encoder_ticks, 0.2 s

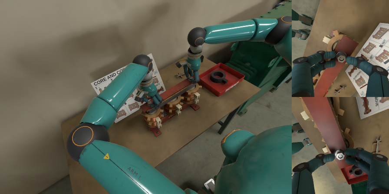R joints 104 55 -72 94 97 -93 80, 513 -139 229, 1 -1 -100, 94 -33 2, 23, tips 0 -21 129, 12 18 131, -12 19 131. L joints 109 53 -79 92 101 -89 -94, 512 122 229, -1 1 -100, 91 42 0, 23, tips 0 22 129, 12 -18 131, -12 -18 130. Torso joints 451. Base. Camera 153 271 755, 60 -22 -77, -52 -84 -16
3227,2676,1227,3113,3148,993,2963,23,0,-21,129,12,18,131,-12,19,131,3286,2656,1145,3089,3200,1035,981,23,0,22,129,12,-18,131,-12,-18,130,451,0,0,2048

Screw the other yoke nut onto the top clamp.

3212,2674,1243,3110,3142,988,2644,22,0,-21,129,12,20,131,-12,19,131,3298,2658,1122,3089,3211,1051,1297,24,0,21,129,12,-19,131,-12,-19,130,452,0,0,2048
